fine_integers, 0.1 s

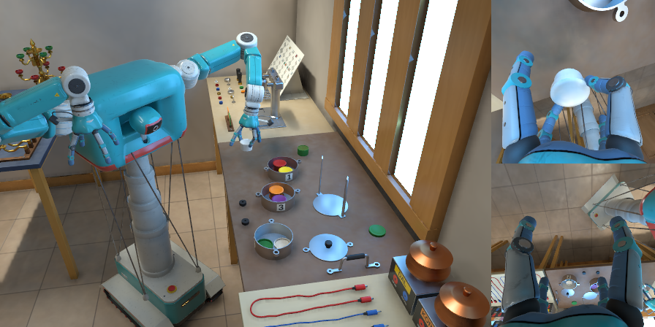R 314 -302 1162, 0 0 -100, 0 100 0, 126, tips 0 -73 123, 72 0 123, 0 72 123, -72 0 123. L 297 356 899, -4 -24 -97, 98 -18 0, 49, tips 0 31 123, 75 0 122, 0 -31 122, -75 0 122. Base. Camera 1339 -745 1761, -58 61 -54, 74 68 -3
31380,-30162,116190,-18,-31404,-63,12610,0,-7256,12321,7239,0,12327,0,7238,12328,-7239,0,12327,29664,35555,89918,22848,18979,-2767,4936,0,3126,12273,7534,0,12189,0,-3150,12245,-7523,0,12200,0,0,0

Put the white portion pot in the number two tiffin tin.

31396,-30084,116171,-14,-31401,-63,12610,0,-7253,12323,7235,0,12329,0,7235,12329,-7235,0,12329,29666,35577,89928,22854,18974,-2766,3479,0,1771,11863,7494,0,12213,0,-1253,11548,-7516,0,12176,244,6,-11
